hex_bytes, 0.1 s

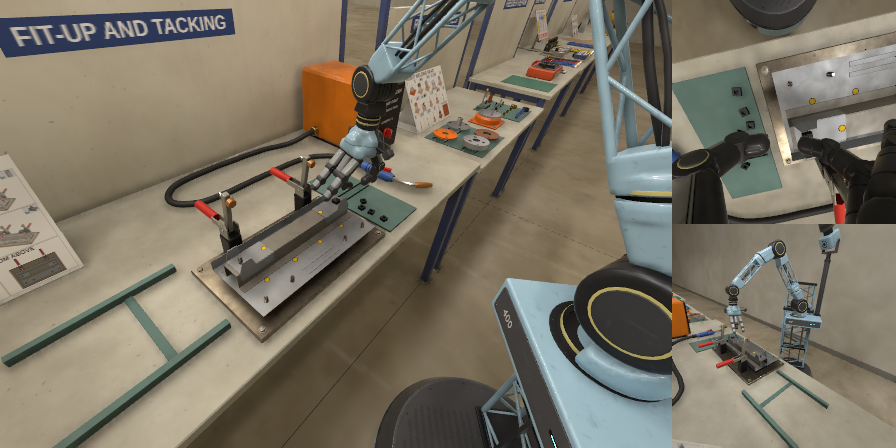R 85 481 753, -6 100 -3, -83 -6 -56, 33, tips 0 -29 158, 30 125 157, 0 27 160, -30 123 159. Base. Camera 1433, 3 64 77, 100 -5 0

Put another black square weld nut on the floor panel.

78472A7F37DE7DB997C8C800800800800800800800800800800800800800800800
